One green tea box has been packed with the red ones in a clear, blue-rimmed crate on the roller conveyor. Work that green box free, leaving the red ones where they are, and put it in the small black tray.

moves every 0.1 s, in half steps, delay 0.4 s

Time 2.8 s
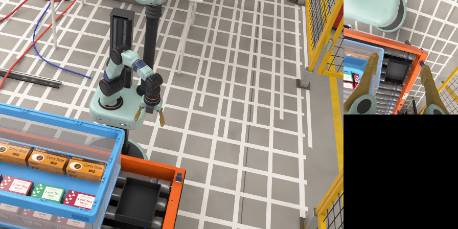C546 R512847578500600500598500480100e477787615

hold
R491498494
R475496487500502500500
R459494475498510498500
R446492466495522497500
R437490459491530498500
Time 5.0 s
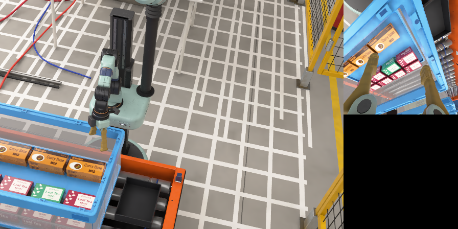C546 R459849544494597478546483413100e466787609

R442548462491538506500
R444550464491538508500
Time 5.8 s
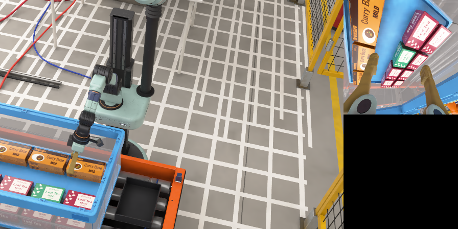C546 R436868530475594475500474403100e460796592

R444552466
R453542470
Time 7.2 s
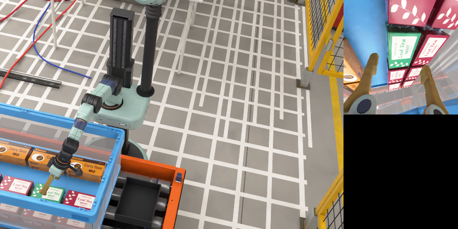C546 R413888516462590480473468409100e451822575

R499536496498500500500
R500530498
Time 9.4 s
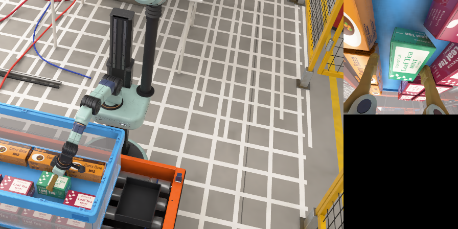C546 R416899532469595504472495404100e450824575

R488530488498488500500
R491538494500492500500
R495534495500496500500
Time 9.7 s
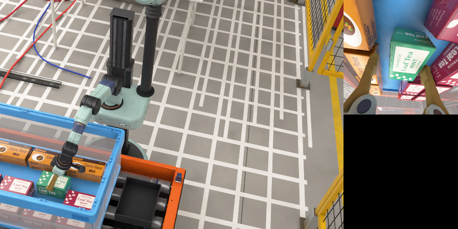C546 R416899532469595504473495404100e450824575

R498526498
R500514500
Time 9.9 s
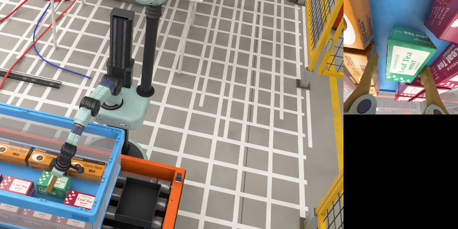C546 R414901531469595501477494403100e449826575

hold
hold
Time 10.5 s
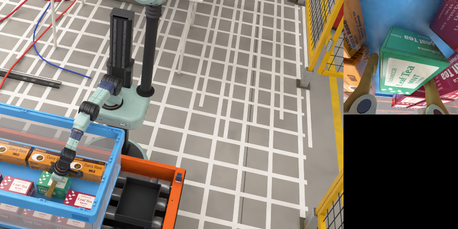C546 R414908530469595501480494402100e448832574

hold
hold
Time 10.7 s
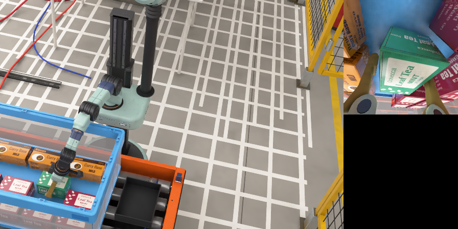C546 R413908530469595501481494402100e448832574

hold
hold
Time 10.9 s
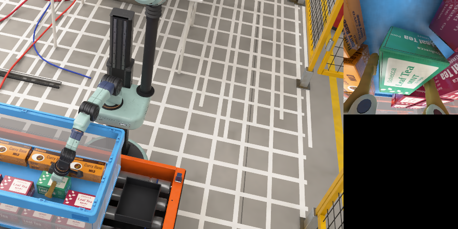C546 R414908530469595501480494402094e448832574

R500488500
R500474500
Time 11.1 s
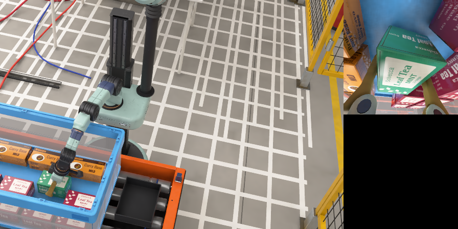C546 R414908530469595501480494402084e448832574

R500456500
R500444502
R500434502
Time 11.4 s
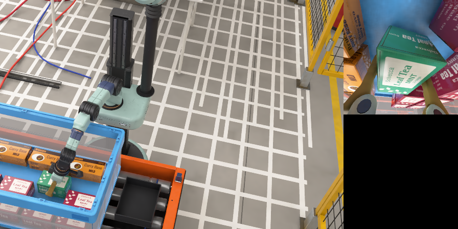C546 R414908530469595501480494402084e448832574

R500432500
R500442500
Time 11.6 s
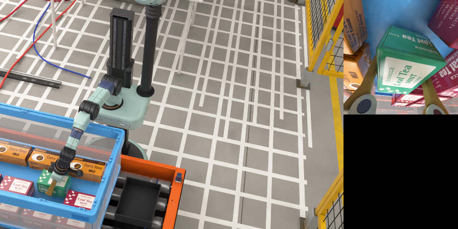C546 R414906530469595501480494402084e448830574

R500458502
R500476500
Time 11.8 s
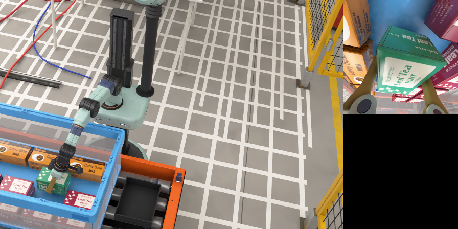C546 R414900530469595500480494402084e449827575

R500492500
hold
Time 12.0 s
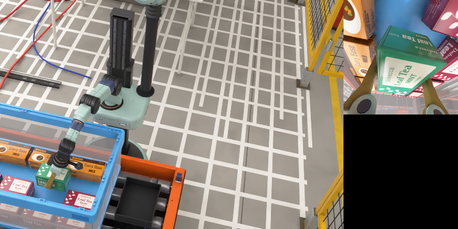C546 R414892530469595500480494402084e449823576

hold
hold
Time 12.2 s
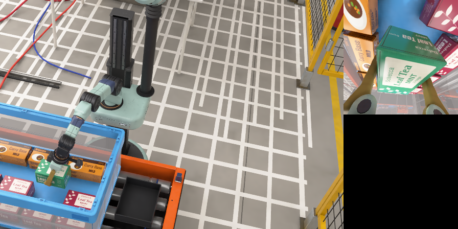C546 R414888530469595500481494402084e449821576

R511480502
R521458502500498500500
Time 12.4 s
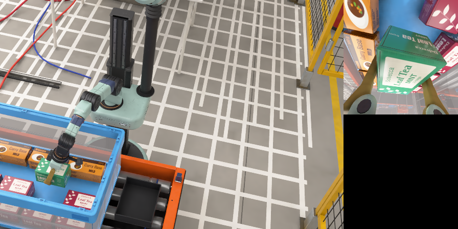C546 R414887530469595501480494402084e449820576

R533434502500490500500
R540420504500480500500
R546410505500472500500
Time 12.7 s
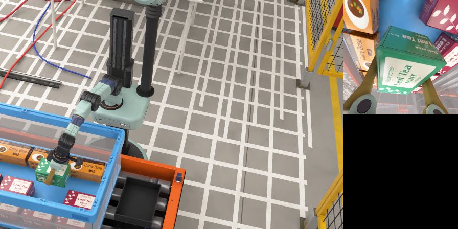C546 R414887530469595501480494402084e449820576

R550406505500466500500
R551404502500462500500
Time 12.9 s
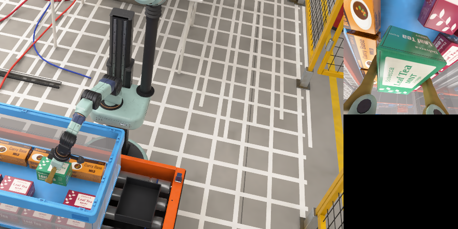C546 R416883530469595500481494402084e451817577

R554406504502462500500
R562412504502462500500
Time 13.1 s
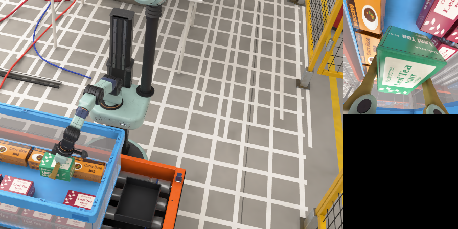C546 R420874530468595498488494401084e453811580

R572420502500464500500
R586434500500464500500
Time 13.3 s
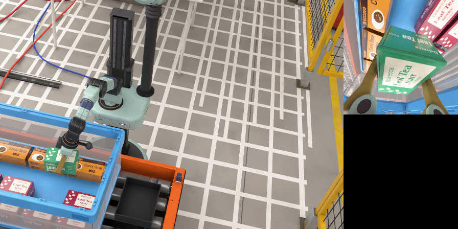C546 R425864531469595494500493400084e456805584

R595450498502462500500
R604468498502462498500
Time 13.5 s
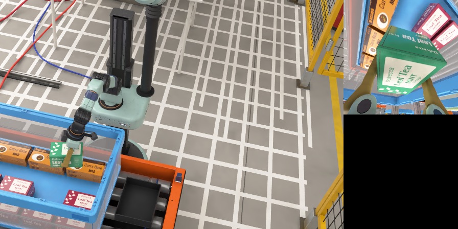C546 R431854531470595490514494401084e459801587

R607482497502462498500
R609492497500462498500
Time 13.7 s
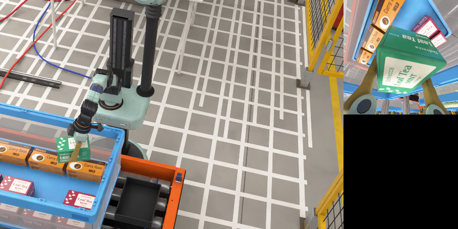C546 R438846531471595486526494404084e462798590

R609498497500462500500
R611500497502462500500
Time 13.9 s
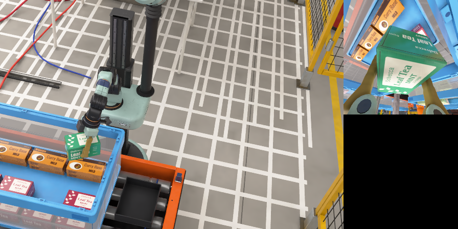C546 R448840531473595482539494408084e466797591

R611502497502462498500
R611508495500462498500
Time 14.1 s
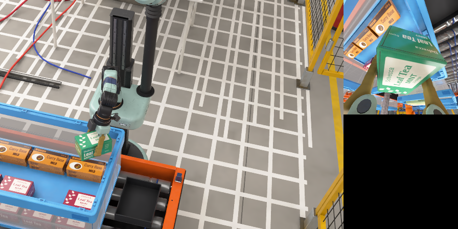C546 R459838531476595479551494414084e470796592

R609516493500462498500
R602536488502462498500
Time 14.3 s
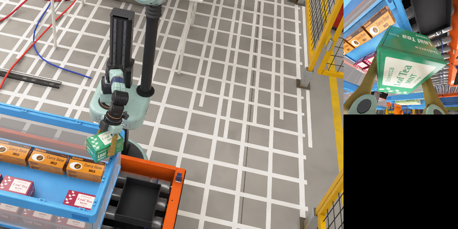C546 R470837530478595476562494422084e473796593

R589558485502462498500
R566580481500462498500
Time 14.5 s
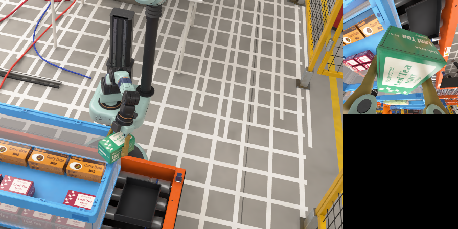C546 R482837530482595474572495431084e478797592

R541594480500462498500
R520602478500462498500
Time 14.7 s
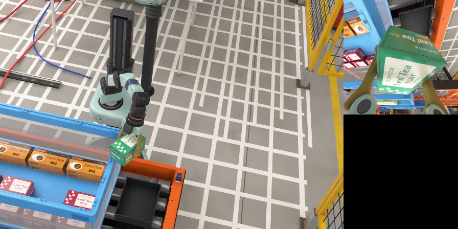C546 R493839530485595471581495442084e482800590

R508606478500464498500
R502608479500476498500
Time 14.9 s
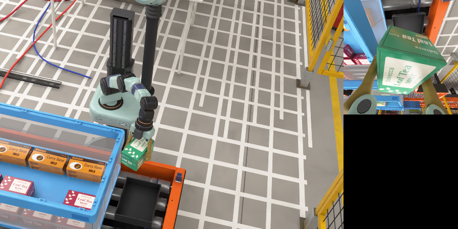C546 R503845528489595470588495453084e486803589

R500606480
R498600480
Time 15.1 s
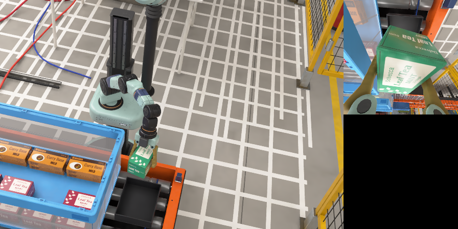C546 R507854526493595469594495465084e487804589

R499590482
R499570486
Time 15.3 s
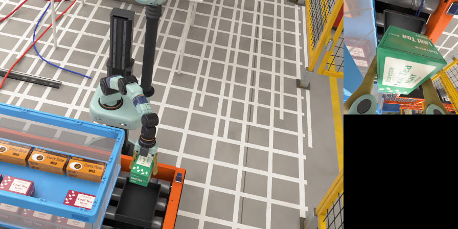C546 R508865524498595469597495478084e486805587

R498548490
R499524494
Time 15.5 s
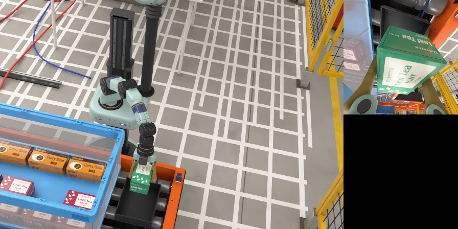C546 R509877521499595469598495482084e487808584

hold
hold
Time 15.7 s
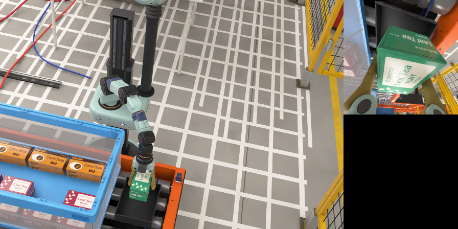C546 R508886520499595469598495482084e488813581

hold
R498512502
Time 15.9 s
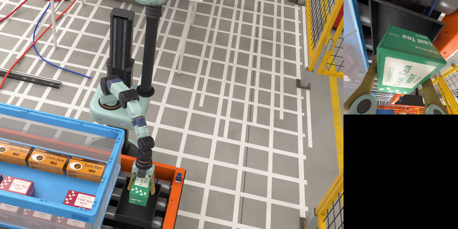C546 R508892518499595469598494482084e488817580

R498526502500498498500
R500542500
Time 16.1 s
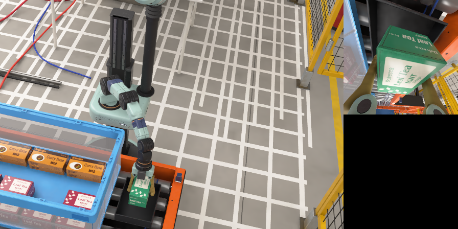C546 R508893518500595469598494482084e488817579

R500552500
R500554500
R500550500
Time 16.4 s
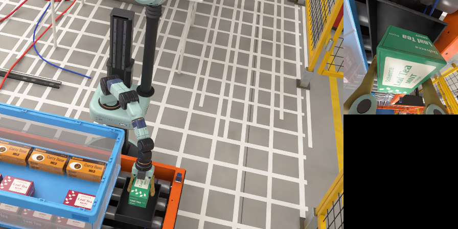C546 R508894518500595468598494482084e488818579

R500538502
R500526502500500500510
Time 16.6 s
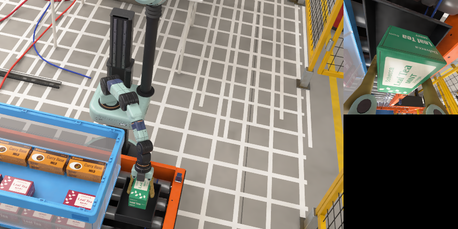C546 R508898518501595468598493483084e489819578

R500512500
hold
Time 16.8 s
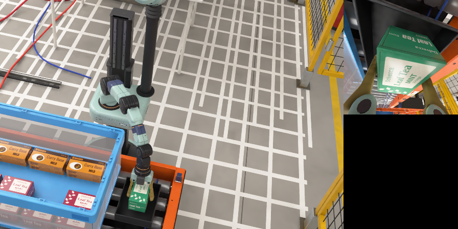C546 R508904518501595468598494483084e489823577

hold
hold
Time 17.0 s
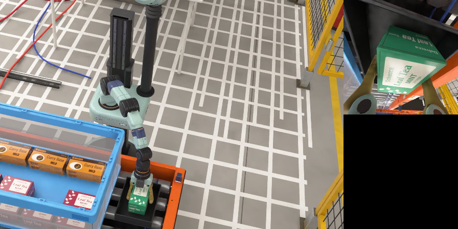C546 R508908518501595468598494483084e489826576

hold
hold
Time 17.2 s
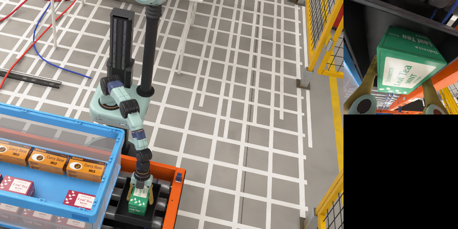C546 R508910518500595468598494483084e490827576

hold
R500486500
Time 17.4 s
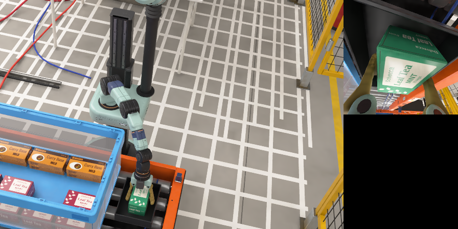C546 R508910518501595468598494483094e490827576

R500470502500500500506
R501450504
R502432508
R502418512
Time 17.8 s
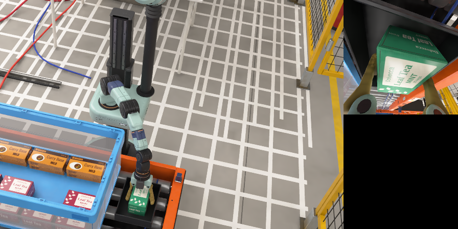C546 R508910518501595468598494483094e490827576

R501412518
R502416520
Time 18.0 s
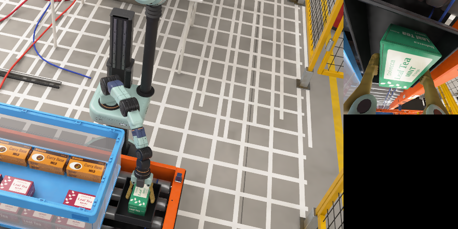C546 R508906519501595468598494483094e489825577

R504426520
R503444516
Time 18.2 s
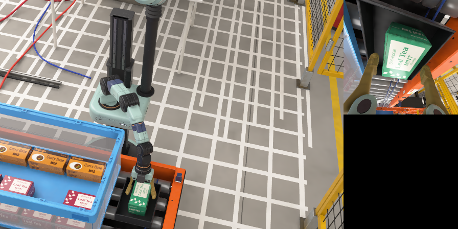C546 R509898519501595468598494483099e489820578

R502462512
R501482506
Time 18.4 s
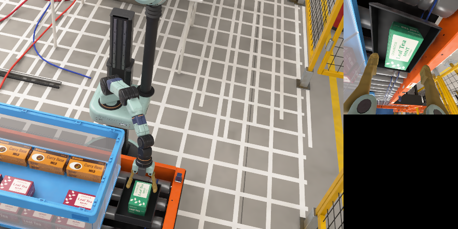C546 R509888521501595468598493483100e488813581

hold
hold
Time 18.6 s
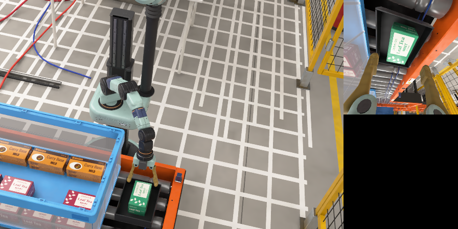C546 R509881523501595468598493483100e487809584

hold
hold
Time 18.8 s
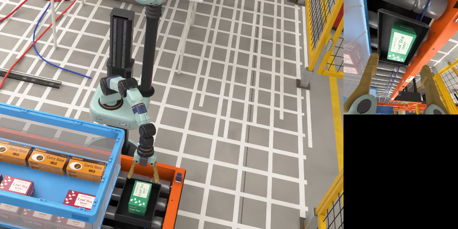C546 R509878524501595468598494483100e487806586

hold
hold
hold
